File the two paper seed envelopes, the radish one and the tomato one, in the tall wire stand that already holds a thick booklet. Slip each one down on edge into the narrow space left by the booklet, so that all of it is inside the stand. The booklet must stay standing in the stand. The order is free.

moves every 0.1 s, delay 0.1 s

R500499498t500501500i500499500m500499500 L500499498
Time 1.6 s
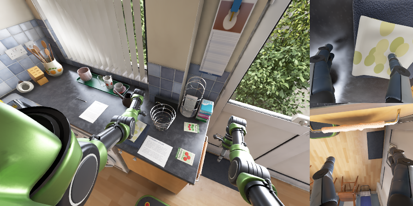C549 R611719336500600500542500591126t500425646i512574647m488574647e584632278 L467719394500600500458500409126t500575645i512426647m488426647e464634328

R498498500500505500500t500509500i500491500m500491500 L500499499501500499500
R496497503500512500500t500506502i500497501m500497501 L500498500503500498500
R493497506500520500500t500517504i500487503m500487503 L500498501504500498500
R491496508500528500500t500503499i500497499m500497499 L500497502506499497500
R490496510500533500500t500500498i500498499m500498499 L500497503507499497500
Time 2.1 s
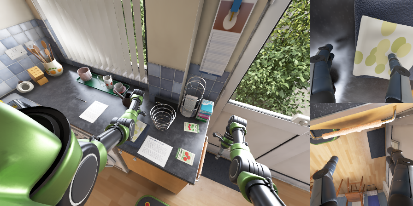C549 R609718338500600500560500580107t500439648i512563649m488563649e585631279 L467719395503600504458505409126t500575645i512426647m488426647e463636326

R489495511500536500500t500496497i500501498m500501498 L500497503507499496500
R488495513501537500500t500508501i500494501m500494501 L500496503508500496500
R487495513501537500500t500524502i500482502m500482502 L500495502508500495500
R486495514501537500500t500505501i500496501m500496501 L500494502509500495500
R485494516501537500500t500492498i500506498m500506498 L499493502509499495500
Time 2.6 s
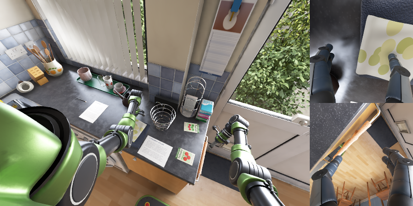C549 R604716344501600499593499536086t500450648i512553649m488553649e584633276 L467717397509598516460518410126t500576645i512426647m488426647e461642319

R484494517500537500500 L499493501510499495500
R483494519500537501500i500507498m500507498 L499492500510500495500
R482494520501538501500 L500490500511500495500
R481493521501538500500 L500488499511500495500
R480493522501537500500 L500486498511500495500
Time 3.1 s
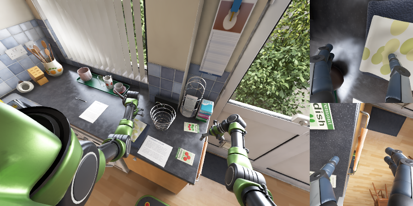C549 R596714354501600499598499480110t500436646i512563647m488563647e580638273 L467713398516594531462534414126t500576645i512426647m488426647e459648310

R479493523501537500500 L499485497510500496500
R480493523501537500500 L499484496510500496500
R479493523501537500500 L499483495510500496500
R480493524501537500500 L499483494510500496500
R479492524501537500500 L500482494510500496500
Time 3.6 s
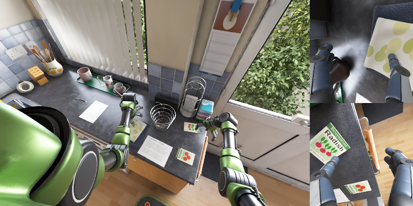C549 R587711365500600499572499430111t500436646i512563646m488563646e574641271 L467706397522587544465549420126t500575645i512426647m488426647e457653300

R479492524501536500500 L500482494509500496500
R479493523500536499500 L499481493509500497500
R479493524500535499500 L499482493508501497500
R479493524501533499500 L500483493508501497500
R481492522501529500500 L500484493507500498500
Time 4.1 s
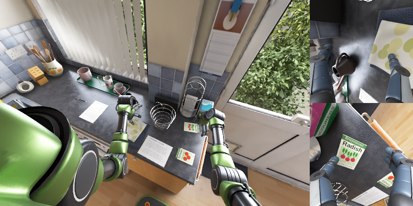C549 R578709376500600498525498403111t500436646i512563646m488563646e567639275 L467698395526579555467561428126t500575645i512426647m488426647e456656291

R484494518501523500500 L500486493506500498500
R489495512501516500500 L500488494
L501493496503500499500
hold
hold
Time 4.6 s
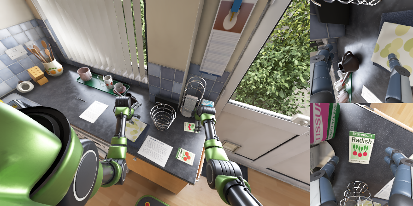C549 R574707381500600499503499400111t500436646i512563646m488563646e564636279 L467694393528575560469566432126t500575645i512426647m488426647e456657287

hold
hold
hold
L500499498
R501498497
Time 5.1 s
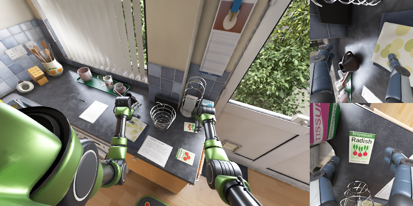C549 R574707381500600499503499400111t500436646i512563646m488563646e564637279 L467694393528575560469566432126t500575645i512426647m488426647e456657287

hold
hold
hold
hold
R500502498 L500502498
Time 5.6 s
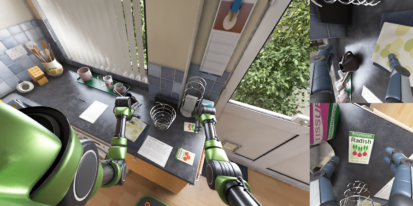C549 R574707381500600499503499400111t500436646i512563646m488563646e564637279 L467694393528575560469566432126t500575645i512426647m488426647e456657287

R500509498e500507502 L500509498e500509502
R500518498e500516502 L501517498e500518502
R500524498e500523502 L501524498e500524502
R501525499e500524502 L501525499e500525502
R501521499e500523502 L500521499e500524503
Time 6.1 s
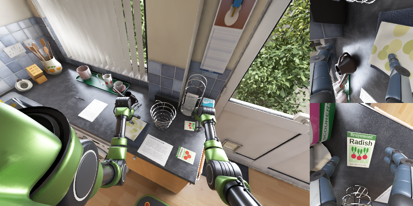C549 R574708381500600499503499400111t500436646i512563646m488563646e564637279 L467695393528575560469566432126t500575645i512426647m488426647e456657286

R501513499e500515502 L500512499e500516503
hold
R500500498
hold
hold
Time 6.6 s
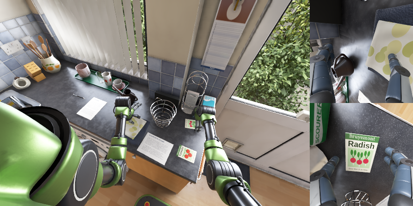C549 R574707381500600499503499400111t500436646i512563646m488563646e564637278 L467694393528575560469566432126t500575645i512426647m488426647e456657287

hold
R502507500t500502500i500497500m500497500
R503513501t500511500i500489500m500489500
R503512500t500512500i500488500m500488500
R502506499t500512500i500488500m500488500
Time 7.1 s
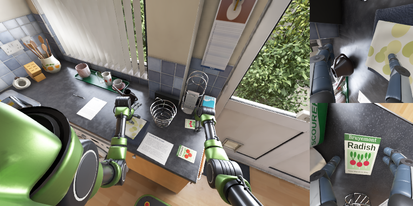C549 R575710381500600499503499400094t500444646i512555647m488555647e564636280 L467694393528575560469566432126t500575645i512426647m488426647e456657287

Rt500501500i500499500m500499500
R500502497t500506500i500495500m500495500
Rt500511500i500492500m500492500
Rt500514500i500490500m500490500
Rt500513500i500489500m500489500
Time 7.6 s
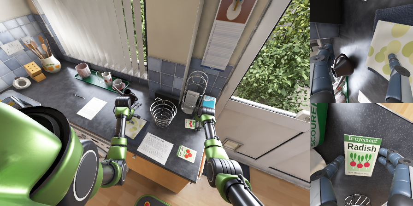C549 R575710382500600499503499400077t500453645i512548646m488546646e565635281 L467694393528575560469566432126t500575645i512426647m488426647e456657287

Rt500508500m500494500
Rt500505500i500492500m500497500
R501502496
R507502493499502500500t500504500i500494500m500498500
R515502489499503500500t500503500i500495500m500499500
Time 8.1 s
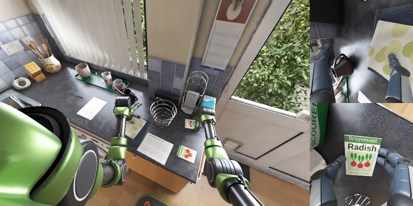C549 R575710381500600499502499400075t500454645i512547646m488544646e565636280 L467694393528575560469566432126t500575645i512426647m488426647e456657287

R525502482500505500500t500502500m500500501
R533502477500507500500i500496500m500501500 L501499498
R538502474499508500500t500502500
R538502475499508500500t500502500i500497500
R533502478499507500500
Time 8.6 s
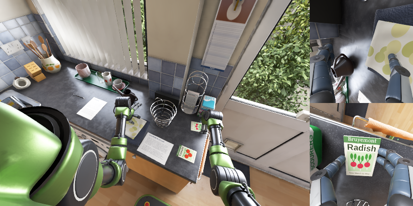C549 R588710373500600499493499400076t500453645i512546646m488545646e569641273 L467694393528575560469566432126t500575645i512426647m488426647e456657287

R526502482500505500500m500499500
R516502488t500502500
hold
hold
hold
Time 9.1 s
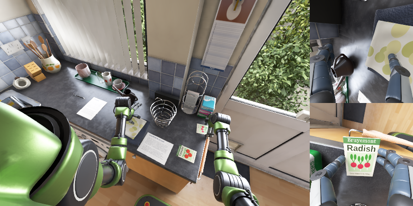C549 R595710369500600499488499401076t500453645i512546646m488544646e570643269 L467694393528575560469566432126t500575645i512426647m488426647e456657287

R501502497m500500501
Rt500501500i500499500
R501500497m500501500
R503499497500501501500t500499500i500501500
R510497496501501506500t500498500i500502500m500503500
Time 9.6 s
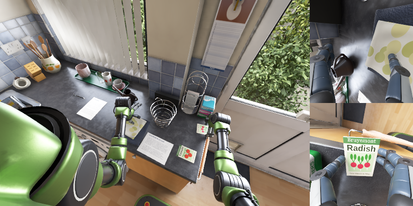C549 R595710369500600499488499401076t500452645i512547646m488545646e570643269 L467694393528575560469566432126t500575645i512426647m488426647e456657287

R519496494503501511500t500496500i500504500m500504500
R524497494504501515500t500495500i500505500m500505500
R525501494504501515500t500490500i500511500m500512500
R521506495504500513500i500509500
R516508496503500509500
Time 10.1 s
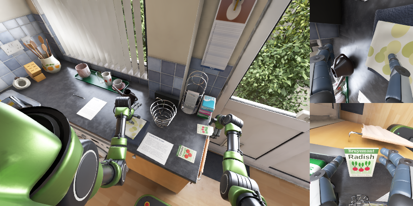C549 R603711367481598504487501401096t500443645i512556646m488555647e578641269 L467694393528575560469566432126t500575645i512426647m488426647e456657287

R509507497i500502500
hold
hold
hold
hold
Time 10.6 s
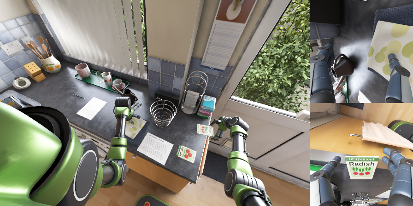C549 R606713367477597505487502401100t500441645i512558646m488558647e580640270 L467694393528575560469566432126t500575645i512426647m488426647e456657286

hold
hold
R499499500
hold
hold
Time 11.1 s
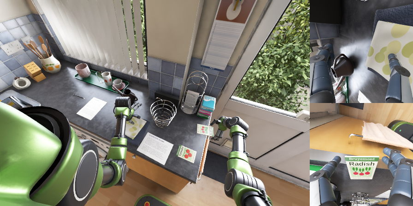C549 R605713367477597505487502401100t500441645i512558646m488558647e580640270 L467694393528575560469566432126t500575645i512426647m488426647e456657286

hold
R501499498500499500500t500505500i500495500m500496500
R501499498500497501500t500513500i500487500m500488500
R501499498t500513500i500487500m500488500
R501499498t500513500i500487500m500488500
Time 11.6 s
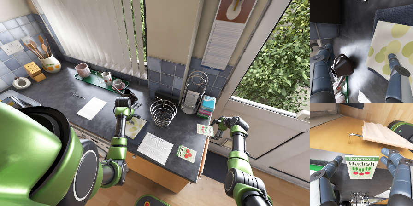C549 R606712367476597504489502401081t500451645i512548646m488549647e581639270 L467694393528575560469566432126t500575645i512426647m488426647e456657287

Rt500502500i500498500m500499500
Rt500505500i500497500m500496500
Rt500510500i500495500m500492500
Rt500514499i500491500m500488500
Rm500487500
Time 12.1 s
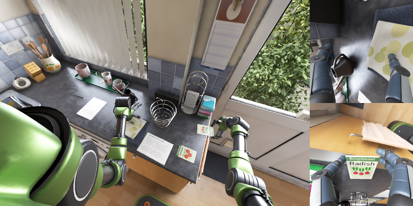C549 R606712367476597504489502401071t500457645i512540646m488548647e581639270 L467694393528575560469566432126t500575645i512426647m488426647e456657286

R499498499501499499500t500514499i500492500m500483499
R498492499503496498500i500494500m500481499
R495484498506491496500t500513499
R491474499510485494500i500497499
R488469498514480491500
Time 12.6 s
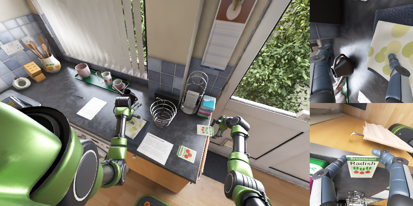C549 R604708367480598508499508400065t500458645i512532646m488549647e579642267 L467694393528575560469566432126t500575645i512426647m488426647e456657286

R484467499518477489500
R481469499521476487500
R477471500523477485500
R475473500525477484500
R474474499526479482500
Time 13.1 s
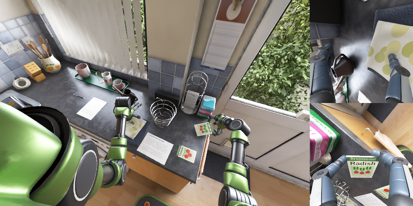C549 R596695368493594534537534413065t500458645i512531645m488549647e572651254 L467694393528575560469566432126t500575645i512426647m488426647e456657287

R473475499527481481500
R472475499528484480500
R471475500529486480500
R470474500530489479500
R469474500530491478500
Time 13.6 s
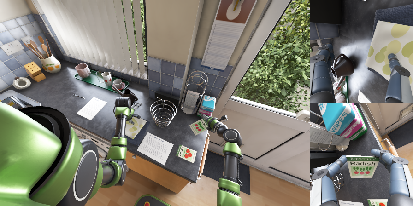C549 R584683369507572569568548444065t500458645i512531645m488549647e564657239 L467694393528575560469566432126t500575645i512426647m488426647e456657287

R468473500530494476500
R468472501530497475500
R467472502529500474500
R466472503527503473500
R467474506525506473500
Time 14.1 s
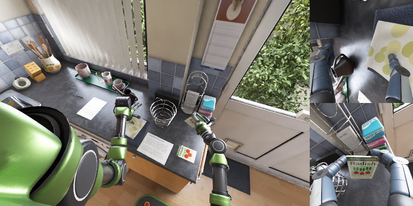C549 R570670371523530593587536466065t500458645i512531645m488549647e558659228 L467694394528575560469566432126t500575645i512426647m488426647e456657287

R469478510523508473500
R473484513519508473500
R476488516515509474500
R479492520512509475500
R480496523510509475500
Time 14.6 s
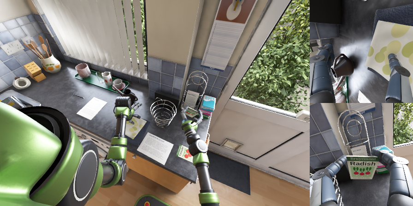C549 R559662378539491592592510462065t500458645i512531645m488549647e556658234 L467694394528575560469566432126t500575645i512426647m488426647e456657287

R483498524508508476500
R487499521506507479500
R491500515504505485500
hold
hold
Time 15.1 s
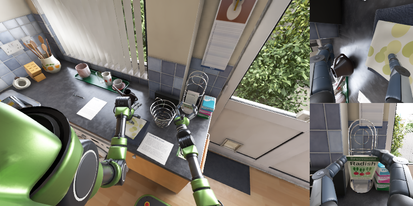C549 R553662386542473586588489453065t500458645i512531645m488549647e554655246 L467694393528575560469566432126t500575645i512426647m488426647e457657287

hold
hold
hold
R506500509
R512501519
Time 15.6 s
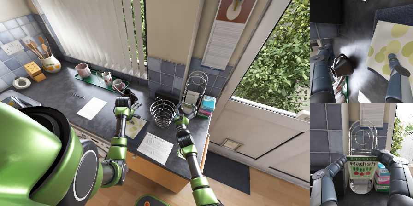C549 R554662387542472586588489453065t500458645i512531645m488549647e554655247 L467694393528575560469566432126t500575645i512426647m488426647e456657287

R517501527501500500500
R518502529
R516503527
R513505523499500500500
R510510518496500502500
